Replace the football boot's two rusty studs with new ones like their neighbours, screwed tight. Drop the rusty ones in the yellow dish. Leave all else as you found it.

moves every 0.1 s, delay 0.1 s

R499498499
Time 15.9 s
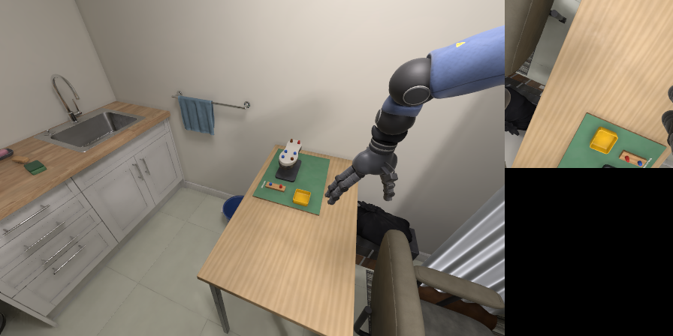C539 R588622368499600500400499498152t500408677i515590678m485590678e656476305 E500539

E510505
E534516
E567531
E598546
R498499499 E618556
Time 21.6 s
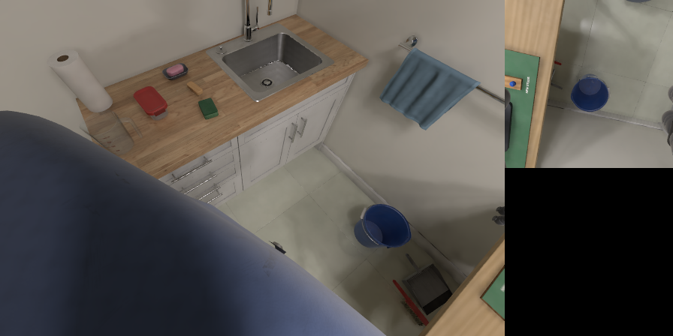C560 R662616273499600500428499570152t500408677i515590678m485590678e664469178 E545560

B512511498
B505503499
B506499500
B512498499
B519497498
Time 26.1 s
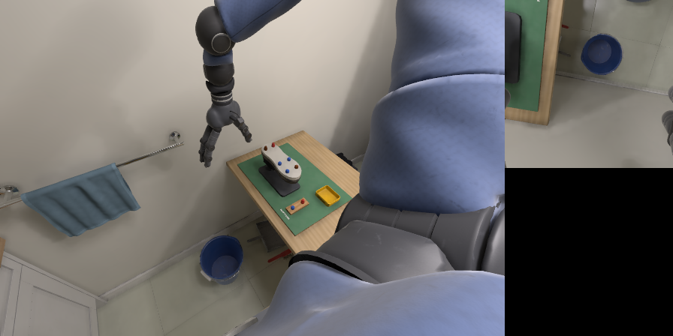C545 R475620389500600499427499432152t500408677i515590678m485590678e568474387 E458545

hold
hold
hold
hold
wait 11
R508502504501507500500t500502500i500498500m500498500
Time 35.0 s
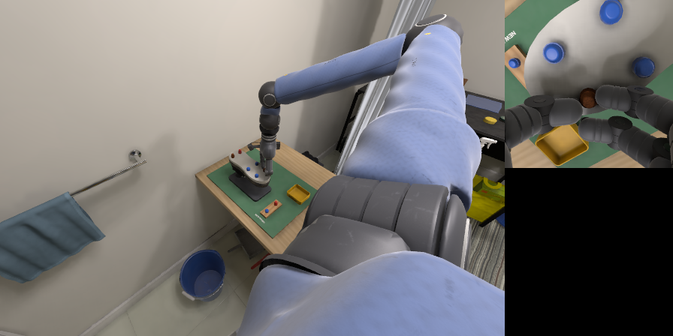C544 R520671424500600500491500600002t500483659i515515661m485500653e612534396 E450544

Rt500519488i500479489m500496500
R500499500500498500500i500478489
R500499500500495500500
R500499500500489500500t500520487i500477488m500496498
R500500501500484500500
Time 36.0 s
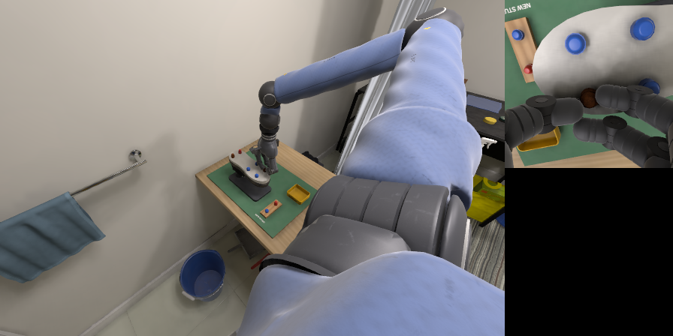C544 R520671425500600500454500589000t500484659i515515662m485497654e610531396 E450544

hold
R500499500500491500500
R500499501500480500500t500519488m500497499
R499499501500469500500t500518488i500478488m500498499
R498499502500460500500t500518489i500479488
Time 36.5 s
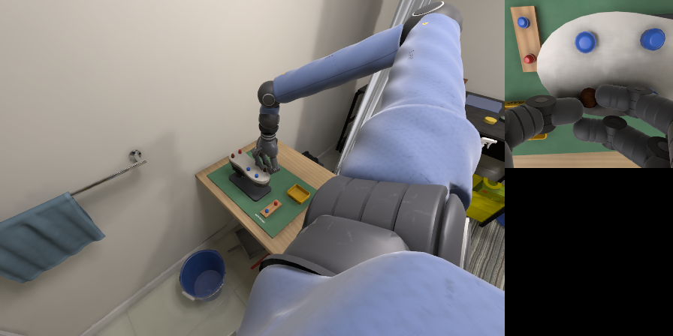C544 R519671425500600500436500577000t500484660i515515662m485497654e608529397 E450544

R498499502500453500500t500517489
R497499501501451500500m500499499
R497499501501450500500i500479489e484482504
R497499500500450500500t500517490
R497499500500449500500t500516490
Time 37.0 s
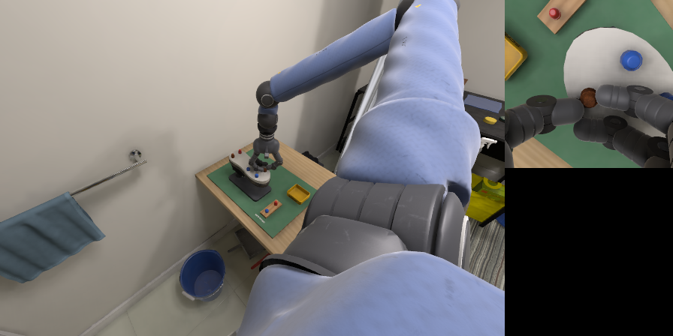C544 R518671426500600500400500499000t500484660i515515662m485497655e602520398 E450544

R497499499500449500500
R497500499501450500500e481483504
R497500498501450500500
R497500497500449500500
R498500497500450500500
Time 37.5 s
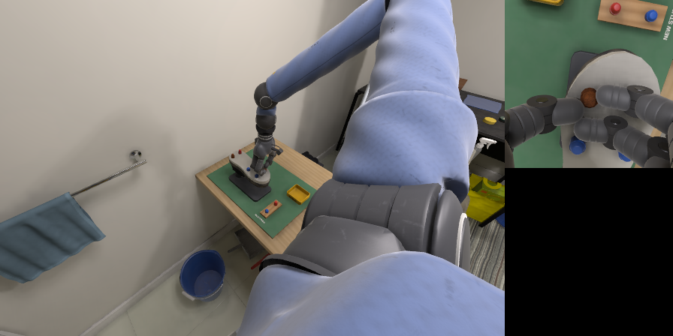C544 R517671425500600500443500418000t500484660i515515663m485498655e592510400 E450544

R499500497500450500500e482483501
R499500497501449500500
R500500496501449500500
R500500497500450500500e481486501
R501500497500450500500
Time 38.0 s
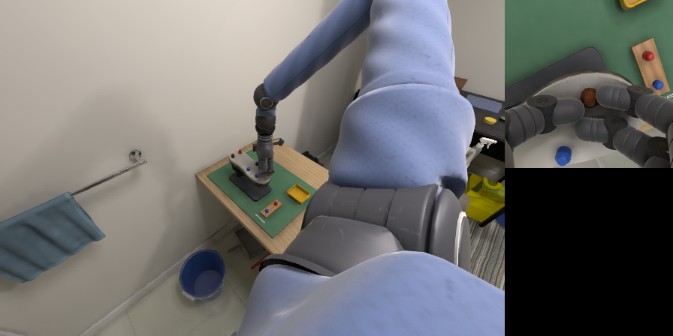C544 R516671424500600500533500406000t500484660i515516663m485498655e582499400 E450544

R502500497500449500500
R503500497500449500500e480488501
R503500498500449501500
R503500499500449501500e479489500
R504500499501450500500
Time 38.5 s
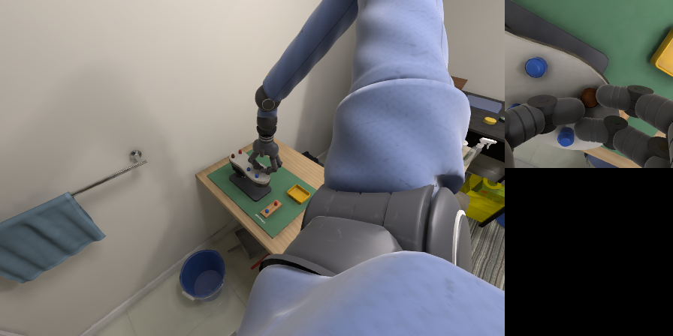C544 R518671422500600499596500473000t500484660i515516663m485498655e572491399 E450544

R503500500501450500500
R503500501500449500500e477492501
R504500502500449500500
R503500502500450500500
R502500502500456500500e477496501
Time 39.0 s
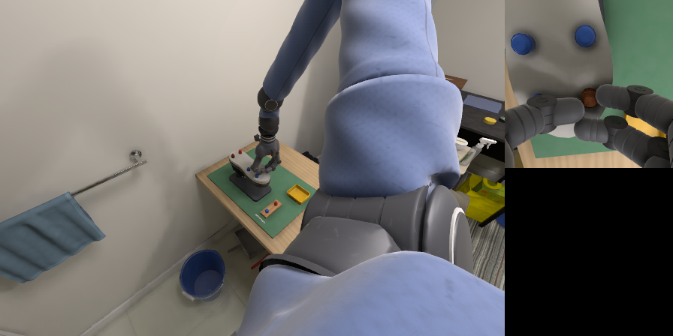C544 R520671423500600500578500562000t500484660i515515663m485498655e559483398 E450544

R502500502500465500500
R501500502500479500500
R501500501500492500500
hold
hold
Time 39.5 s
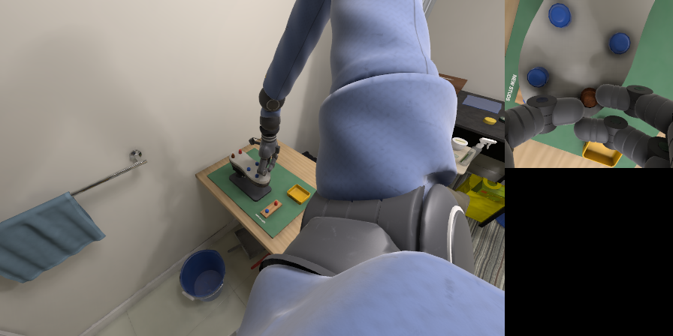C544 R520671423500600500545500589000t500484660i515515663m485498655e552480397 E450544

Rt500510495i500487493m500499500
Rt500502499i500497499m500499500
Rt500499500i500501500m500501500
Rt500497500i500503500m500503500
R500500500t500496500i500505500m500505500
Rt500494499i500506499m500510501
Rt500493499m500516503
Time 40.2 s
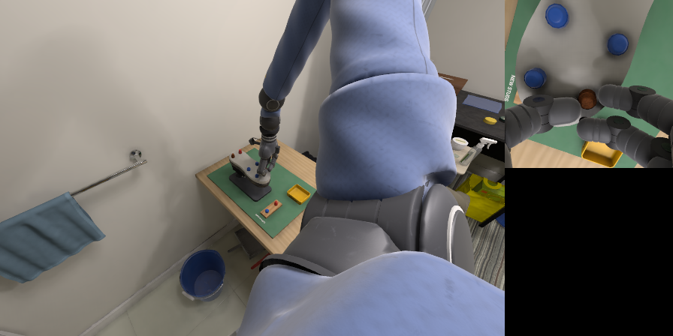C544 R520671424500600500545500589007t500480660i515518663m485501655e551481397 E450544

Rt500497499i500501498m500515504
Rt500501499m500511503
Rt500503499m500506502
Ri500499499
hold
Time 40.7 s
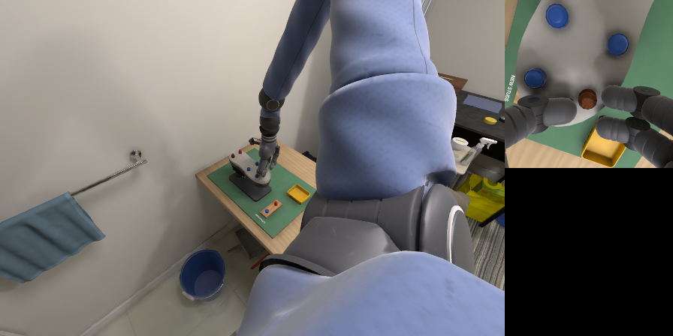C544 R520671423500600500545500589019t500478659i515520661m485518659e551481397 E450544

R500497498500505500500t500501500m500501501
R499495497500518500500
R499495497500531500500
R498497496500542500500e520510503
R497498497500548500500e521513504
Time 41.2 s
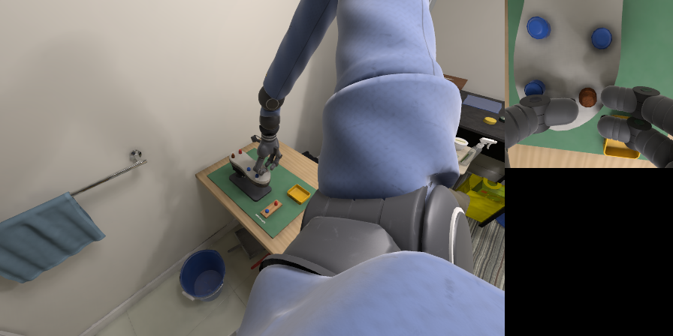C544 R520670423500600500572500569018t500479658i515520660m485519660e556481397 E450544

R497499497500549500500
R497498498500550500500
R497498498500550500500e521516504
R496498499501549500500
R496499499501550499500
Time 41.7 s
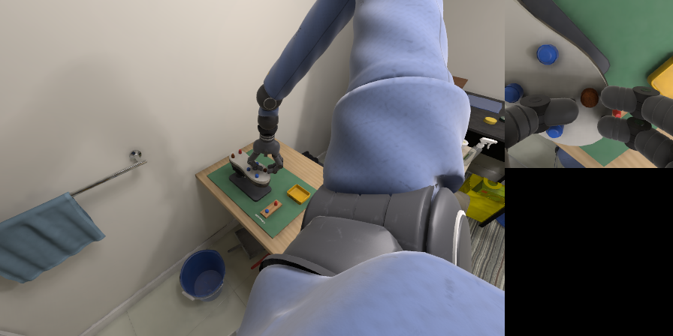C544 R518670422500600500600500491018t500479658i515520660m485519660e568487398 E450544

R497499500500550500500
R498498501500550500500e519518503
R499498501500550500500
R498499501500549500500
R499499501500550500500e517520502
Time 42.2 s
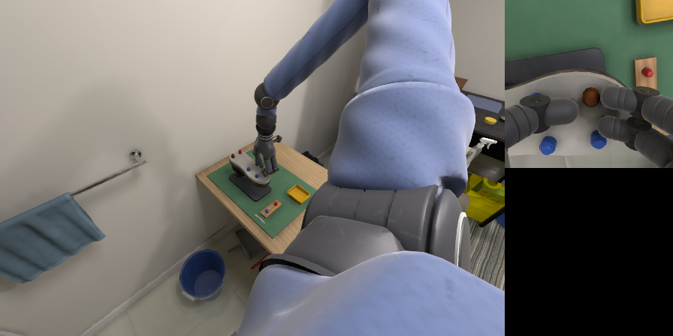C544 R517670424500600500543500409018t500479658i515520660m485519660e580496399 E450544

R499498502500550500500
R500498502500550500500
R501498502500550500500
R502499501500549499500e514519502
R502499501500549499500
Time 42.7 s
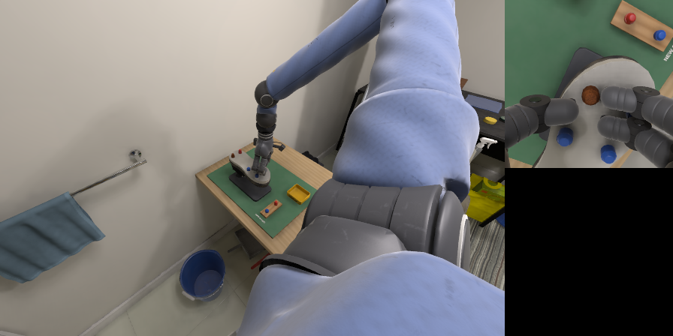C544 R517670425499600500451499413018t500479658i515520660m485519660e591506399 E450544

R502499501500550500500
R503498500501550500500
R504498499501550500500e513520499
R503499498500550500500e512518499
R503499498500550500500
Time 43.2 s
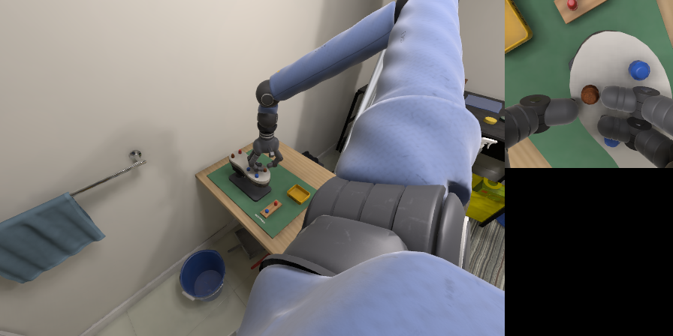C544 R518670426500600500401500490018t500479658i515520660m485519660e599516398 E450544

R503498498500549500500
R503498497500549500500
R503498497500549500500
R502499496500548500500
R502501496500543500500
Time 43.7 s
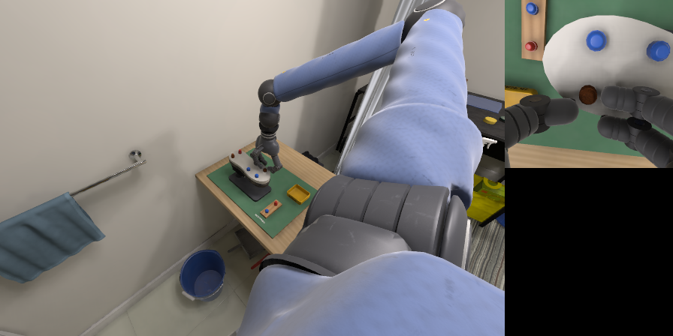C544 R519670426500600500426500567018t500479658i515520660m485519660e608527396 E450544

R501502496500535499500
R500501497500522499500
hold
hold
Rt500502500i500498500m500497500
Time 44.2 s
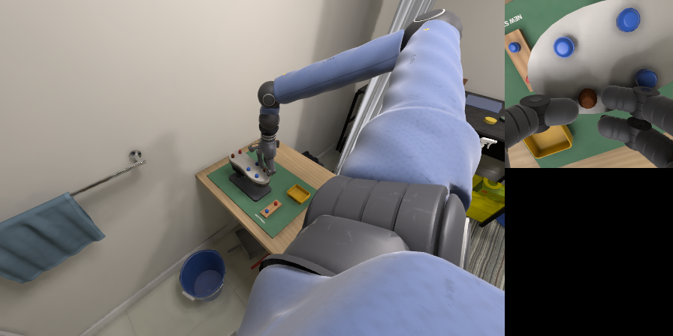C544 R520671425500600500471500596018t500479658i515520660m485519660e610532396 E450544

Rt500505500i500495500m500495500
R501498499500499501500m500495500
Rt500504500i500495500m500495500
R500499499t500499500i500495500m500495500
R500499499501499500500i500499500m500495500
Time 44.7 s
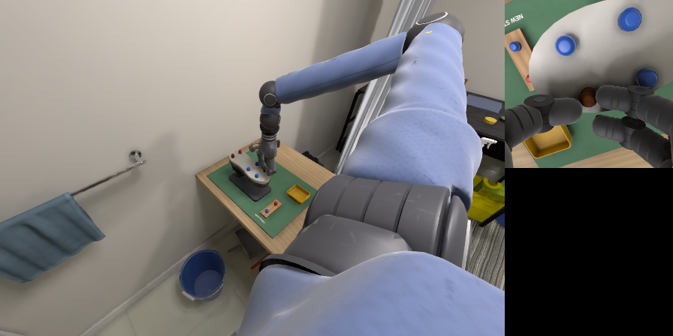C544 R520671425499600500470500595009t500482659i515515660m485513660e611533395 E450544

R499499499500496499500i500500499m500495500
R500499499500491499500t500503499i500498499m500499499
R499498499500483500500t500508496i500494497m500496497e497493501
R499498500500474501500t500512494i500490496m500494496
R499498500500464500500m500494496
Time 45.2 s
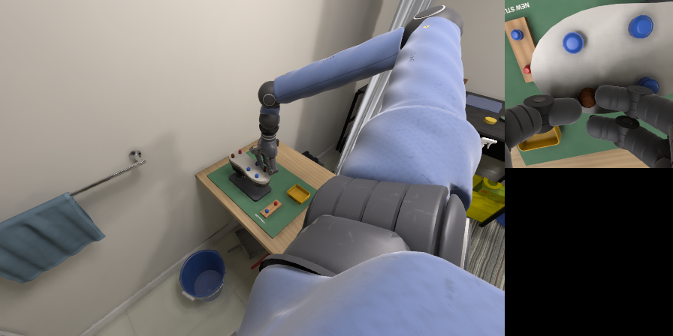C544 R520671425500600500451500587006t500482659i515515660m485508658e610530396 E450544

R498498501500456500500t500512492i500488494m500495497
R497498501500453500500
R497498500501451500500t500513492i500485493m500497499
R497498500501450500500m500498500e484482504
R497498499500450500500
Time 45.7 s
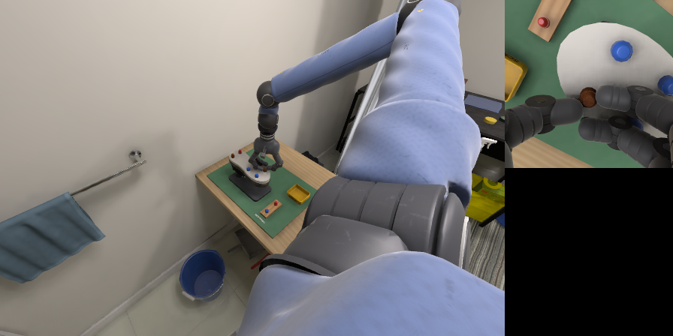C544 R518671426500600500402500520002t500483659i515515661m485501655e604522398 E450544

R497498499500451500500
R497498498500451500500
R497499498500451500500e480483504
R498499497500450500500
R498499497501450500500
